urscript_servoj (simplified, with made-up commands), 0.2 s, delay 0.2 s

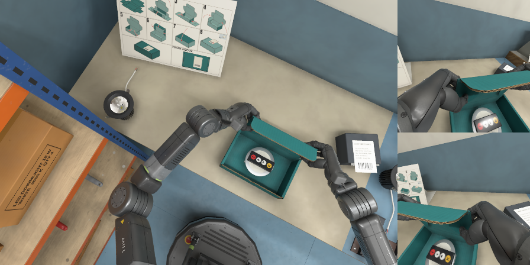R joints 55 25 -58 88 46 -49 72, 585 14 922, 1 70 -71, 100 -5 -4, 3, tips 14 42 121, 21 59 124, 4 60 124, -13 61 121, -28 61 110. L joints 45 38 -32 81 76 -57 29, 594 183 925, -5 -70 -71, -100 3 4, 3, tips 14 -42 120, 20 -59 124, 4 -61 124, -13 -62 121, -27 -62 109. Torso joints 299. Base. Camera 318 263 1762, 21 9 -97, 44 -90 1
right: servoj([0.9686, 0.4360, -1.0040, 1.5352, 0.8099, -0.8477, 1.2601])
right: rq_move(248)
right: set_thumb([0.014, 0.042, 0.121])
right: set_index([0.021, 0.059, 0.124])
right: set_middle([0.004, 0.060, 0.124])
right: set_ring([-0.013, 0.061, 0.121])
right: set_little([-0.028, 0.061, 0.110])
left: servoj([0.7829, 0.6610, -0.5552, 1.4159, 1.3243, -0.9871, 0.5068])
left: rq_move(248)
left: set_thumb([0.014, -0.042, 0.120])
left: set_index([0.020, -0.059, 0.124])
left: set_middle([0.004, -0.061, 0.124])
left: set_ring([-0.013, -0.062, 0.121])
left: set_little([-0.027, -0.062, 0.109])
set_torso([0.299])
set_base([0.000, 0.000, 0.0000])

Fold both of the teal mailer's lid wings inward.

right: servoj([0.9652, 0.4387, -1.0006, 1.5476, 0.8023, -0.8571, 1.2771])
right: rq_move(254)
right: set_thumb([0.016, 0.048, 0.119])
right: set_index([0.021, 0.054, 0.123])
right: set_middle([0.004, 0.057, 0.123])
right: set_little([-0.028, 0.059, 0.110])
left: servoj([0.7746, 0.6681, -0.5538, 1.4333, 1.3158, -0.9827, 0.5261])
left: rq_move(255)
left: set_thumb([0.016, -0.048, 0.119])
left: set_index([0.020, -0.052, 0.123])
left: set_middle([0.004, -0.058, 0.124])
left: set_ring([-0.013, -0.061, 0.121])
left: set_little([-0.027, -0.060, 0.109])
set_base([0.000, 0.000, -0.0002])
